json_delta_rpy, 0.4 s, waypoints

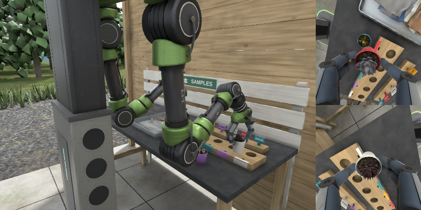R 499 -197 938, 0 0 -100, -92 39 0, 49, tips 0 -34 145, 12 32 146, -12 32 147. L 491 185 979, 0 0 -100, 94 34 0, 48, tips 0 33 145, 12 -33 146, -12 -33 146. Base. Camera -288 -658 1320, 58 78 -25, 80 -60 -1

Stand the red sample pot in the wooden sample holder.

{"right": {"position": {"x": 104.8, "y": -3.2, "z": -17.3}, "rotation": {"roll": 0.0, "pitch": -0.2, "yaw": 0.0}, "grip": 0.27, "thumb": {"thumb_x": 0.0, "thumb_y": 6.4, "thumb_z": -1.1}, "index": {"index_x": 0.0, "index_y": -5.7, "index_z": -0.9}, "middle": {"middle_x": 0.0, "middle_y": -5.9, "middle_z": -1.0}}, "left": {"position": {"x": 114.4, "y": 6.0, "z": -49.5}, "rotation": {"roll": 0.0, "pitch": -0.3, "yaw": 0.0}, "grip": 0.27, "thumb": {"thumb_x": 0.0, "thumb_y": -6.0, "thumb_z": -1.0}, "index": {"index_x": 0.0, "index_y": 5.2, "index_z": -0.5}, "middle": {"middle_x": 0.0, "middle_y": 4.9, "middle_z": -0.9}}, "base": {"forward": 0.0, "left": 0.2, "turn_left": 0.0}}
